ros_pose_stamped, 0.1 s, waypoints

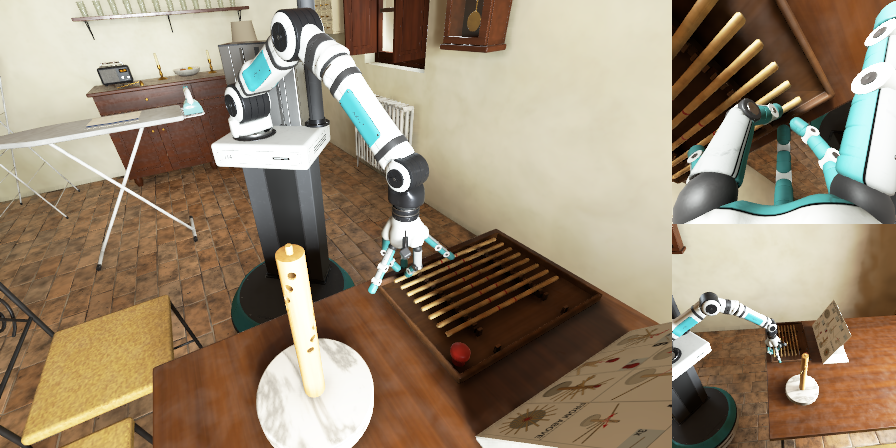R 415 532 52, 3 3 -100, -76 -64 -4, 16, tips 0 -16 147, 113 -37 129, 9 13 146, -10 13 146, -113 -36 130. Base. Camera 1034 552 589, -80 -24 -55, -24 97 -7
pose: {position: {x: 0.4145, y: 0.5322, z: 0.0523}, orientation: {x: -0.907, y: 0.421, z: -0.007, w: 0.017}}
gripper: {position: 0.0160}
thumb: {thumb_x: 0.0000, thumb_y: -0.0160, thumb_z: 0.1469}
index: {index_x: 0.1129, index_y: -0.0370, index_z: 0.1290}
middle: {middle_x: 0.0093, middle_y: 0.0131, middle_z: 0.1462}
ring: {ring_x: -0.0096, ring_y: 0.0128, ring_z: 0.1463}
little: {little_x: -0.1125, little_y: -0.0364, little_z: 0.1296}
base: {forward: 0.0000, left: 0.0000, turn_left: 0.000}

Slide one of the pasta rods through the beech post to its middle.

pose: {position: {x: 0.4149, y: 0.5333, z: 0.0377}, orientation: {x: -0.907, y: 0.421, z: -0.008, w: 0.014}}
gripper: {position: 0.0161}
thumb: {thumb_x: 0.0000, thumb_y: -0.0163, thumb_z: 0.1469}
index: {index_x: 0.1135, index_y: -0.0369, index_z: 0.1288}
middle: {middle_x: 0.0099, middle_y: 0.0135, middle_z: 0.1465}
ring: {ring_x: -0.0098, ring_y: 0.0133, ring_z: 0.1466}
little: {little_x: -0.1125, little_y: -0.0360, little_z: 0.1299}
